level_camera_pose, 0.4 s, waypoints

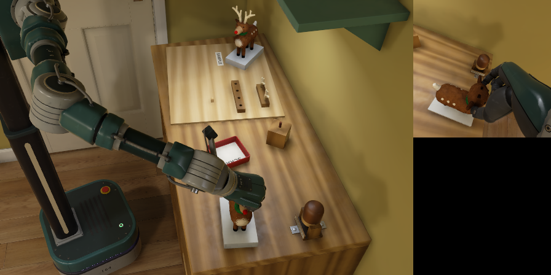R 92 841 603, -3 96 27, 100 2 4, 30, tips 14 15 124, 15 75 125, 6 44 63, -10 42 56, -22 42 51. Base. Camera 1028, 0 72 69, 100 0 0
R523710401497596527600502504030t500500500i500500500m500500500r500500500l500500500 B500500500

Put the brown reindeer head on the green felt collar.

R523713401497596527600502504014t501512499i502488498
